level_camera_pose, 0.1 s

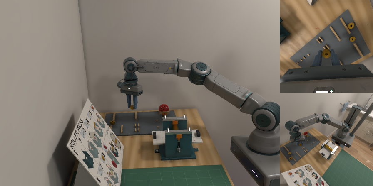R -65 610 1424, 0 100 0, -85 0 53, 26. Base. Camera 753, -1 35 94, 100 4 0
R484652606500600500415500553026 B500500500

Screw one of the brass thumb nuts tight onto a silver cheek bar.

R490645600500600499401500514016
